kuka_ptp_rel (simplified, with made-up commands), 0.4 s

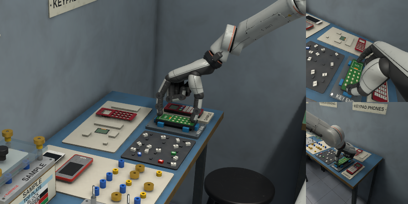R joints 24 12 114 42 44 -74, 615 -89 50, -1 28 -96, 100 9 1, 61, tips 22 11 177, 22 123 178, 9 63 90, -15 60 80, -31 59 73. Torso joints 425. Base. Camera 42 1292 705, 40 -83 -38, -89 -45 5

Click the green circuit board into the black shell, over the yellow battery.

GRIP(61.5)
SET_thumb({thumb_x -0.1, thumb_y -9.0, thumb_z 0.1})
SET_index({index_x 0.2, index_y 8.4, index_z -0.1})
